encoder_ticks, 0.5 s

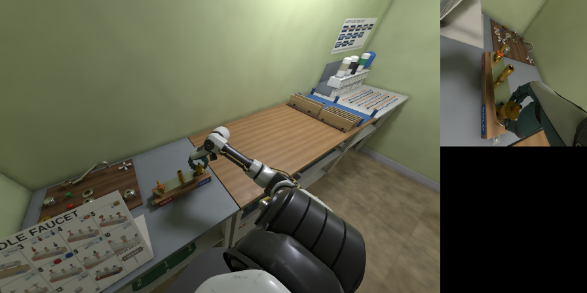R joints 8 44 106 62 -76 -26, 452 -359 104, 0 0 -100, 79 62 0, 33, tips 16 23 124, 24 72 125, 6 71 125, -10 43 56, -22 42 51. Torso joints 440. Base. Head -48 42. Camera 47 -68 689, 50 -55 -67, -74 -67 0
2134,2547,3253,2757,1189,1752,33,16,23,124,24,72,125,6,71,125,-10,43,56,-22,42,51,440,0,0,2048,1502,2526

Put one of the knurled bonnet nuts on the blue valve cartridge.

2103,2313,3343,2144,1102,2341,18,17,38,120,23,64,124,6,64,123,-11,42,56,-21,41,51,440,0,0,2048,1504,2526
